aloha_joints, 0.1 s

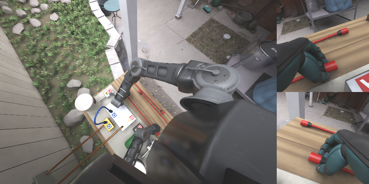R joints 60 14 -127 68 -124 82 19, 445 -229 17, 34 -14 -93, -36 -93 1, 23, tips 15 27 124, 24 66 125, 7 64 125, -10 40 66. L joints 14 21 -93 92 56 -50 -38, 9 -55 18, -35 14 -93, 38 92 0, 22, tips 15 -27 125, 24 -65 126, 7 -62 125, -10 -40 66. Torso joints 486. Base. Camera 185 -46 901, 15 -28 -95, -88 -48 0
[0.244, 0.359, -1.626, 1.608, 0.981, -0.872, -0.668, 0.22, 0.015, -0.027, 0.125, 0.024, -0.065, 0.126, 0.007, -0.062, 0.125, -0.010, -0.040, 0.066, 1.051, 0.240, -2.218, 1.180, -2.157, 1.428, 0.326, 0.24, 0.015, 0.027, 0.124, 0.024, 0.066, 0.125, 0.007, 0.064, 0.125, -0.010, 0.040, 0.066, 0.486, 0.000, 0.000, 0.000]

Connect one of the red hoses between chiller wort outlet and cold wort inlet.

[0.244, 0.363, -1.626, 1.609, 0.978, -0.875, -0.665, 0.17, 0.015, -0.032, 0.124, 0.023, -0.062, 0.125, 0.007, -0.058, 0.125, -0.010, -0.040, 0.066, 1.047, 0.237, -2.216, 1.175, -2.159, 1.420, 0.327, 0.22, 0.015, 0.027, 0.124, 0.024, 0.067, 0.125, 0.006, 0.061, 0.125, -0.010, 0.040, 0.065, 0.485, 0.000, 0.000, 0.000]
